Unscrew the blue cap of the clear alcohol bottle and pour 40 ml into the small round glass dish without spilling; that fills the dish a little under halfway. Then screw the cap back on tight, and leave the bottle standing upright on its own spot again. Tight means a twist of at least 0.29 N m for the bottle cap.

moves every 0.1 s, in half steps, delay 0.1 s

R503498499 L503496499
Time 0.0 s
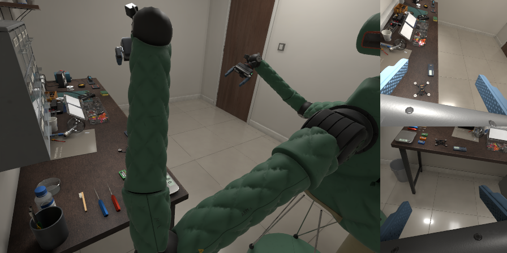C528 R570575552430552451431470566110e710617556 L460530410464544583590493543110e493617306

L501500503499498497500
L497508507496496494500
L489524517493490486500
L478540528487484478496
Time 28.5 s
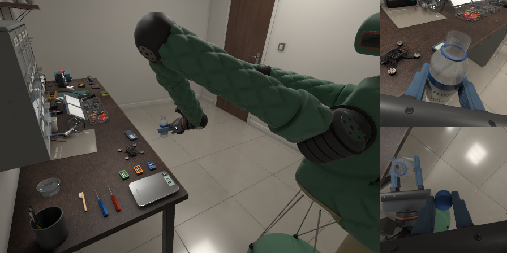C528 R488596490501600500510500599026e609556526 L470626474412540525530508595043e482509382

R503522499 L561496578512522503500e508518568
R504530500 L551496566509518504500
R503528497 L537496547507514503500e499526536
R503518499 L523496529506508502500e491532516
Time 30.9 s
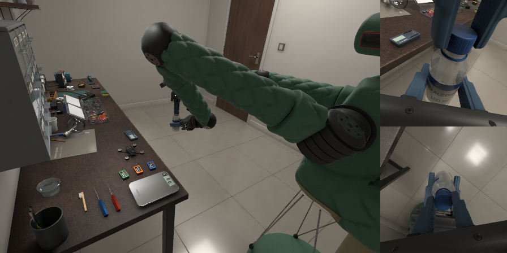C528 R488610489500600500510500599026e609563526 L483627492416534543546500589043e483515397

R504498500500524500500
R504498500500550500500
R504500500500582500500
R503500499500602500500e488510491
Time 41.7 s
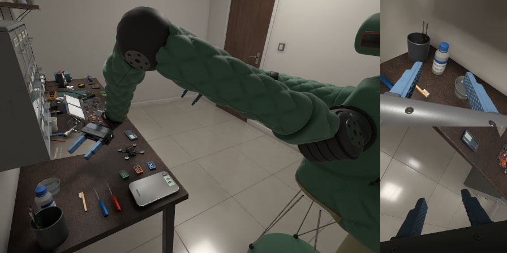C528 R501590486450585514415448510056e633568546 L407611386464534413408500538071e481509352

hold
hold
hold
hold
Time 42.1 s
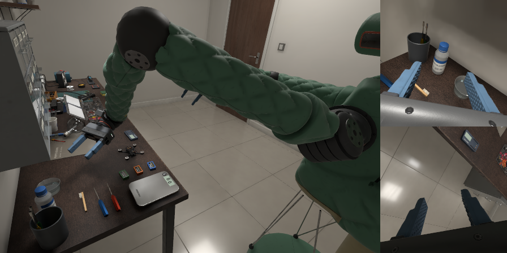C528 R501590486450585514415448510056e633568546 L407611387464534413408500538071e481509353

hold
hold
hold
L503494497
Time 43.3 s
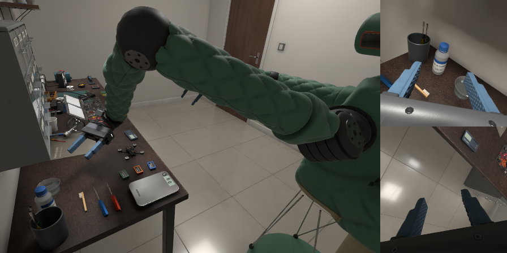C528 R501590486450585514415448510056e633568546 L407611386464534413408500538071e481509353

hold
hold
hold
hold
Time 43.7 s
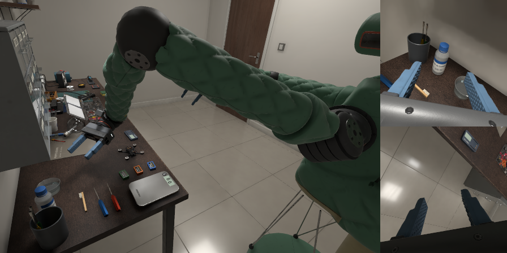C528 R501590486450585514415448510056e633568546 L407611386464534413408500538071e481509353

hold
hold
hold
hold
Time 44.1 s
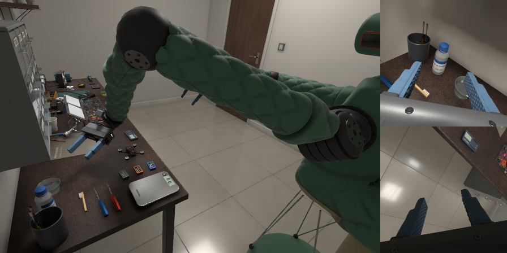C528 R501590486450585514415448510056e633568546 L407611386464534413408500538071e481509353

done
